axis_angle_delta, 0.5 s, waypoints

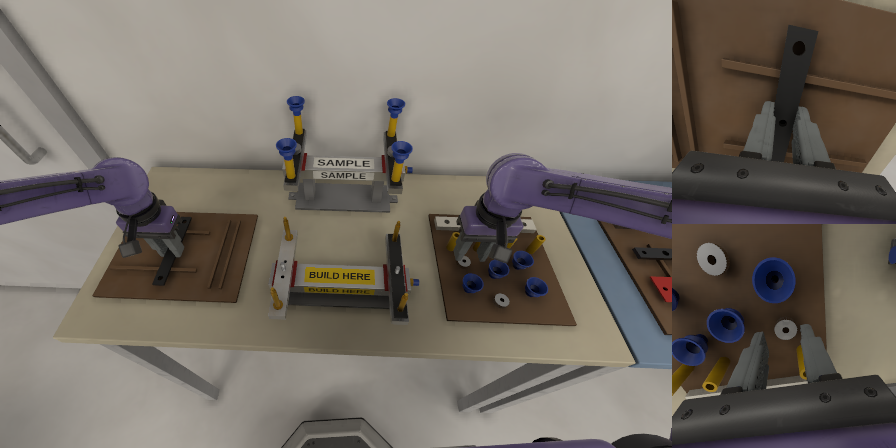R 460 -302 908, 0 0 -100, 9 100 0, 38. L 523 340 878, 0 0 -100, 9 100 0, 23. Base. Camera 124 -4 1464, 61 -3 -79, -5 -100 0

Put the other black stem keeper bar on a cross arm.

right position: 0.0 0.0 0.0; rotation: 0.75 -0.49 0.43 0.1
left position: -1.1 -1.8 3.4; rotation: -0.43 -0.81 -0.39 0.1; gripper: 0.0
base: 0.0 0.0 0.0
